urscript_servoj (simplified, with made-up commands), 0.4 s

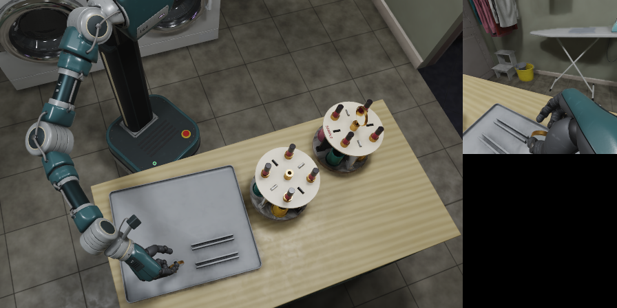R joints 37 59 -21 63 94 -52 12, 642 -453 972, 24 63 -74, 93 -36 0, 14, tips 15 26 124, 15 67 125, 6 43 74, -10 40 66, -21 39 60. Torso joints 719. Base. Camera 853 -566 2175, -23 35 -91, 75 66 7
servoj([0.6480, 1.0367, -0.3707, 1.1031, 1.6378, -0.9085, 0.2095])
rq_move(217)
set_thumb([0.015, 0.026, 0.124])
set_index([0.015, 0.067, 0.125])
set_middle([0.006, 0.043, 0.074])
set_ring([-0.010, 0.040, 0.066])
set_little([-0.021, 0.039, 0.060])
set_torso([0.719])
set_base([0.000, 0.000, 0.0000])

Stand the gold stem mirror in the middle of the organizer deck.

servoj([0.7699, 0.9699, -0.3548, 0.8179, 1.6847, -1.0416, -0.0768])
set_index([0.015, 0.068, 0.125])
